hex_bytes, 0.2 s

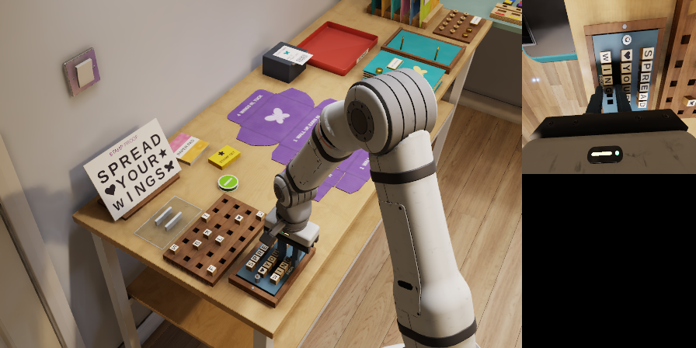R 83 947 745, 0 100 0, -84 0 54, 23. Base. Camera 993, 1 68 73, 100 -2 0

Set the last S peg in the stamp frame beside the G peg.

8218507427F580E89DC1D800800800
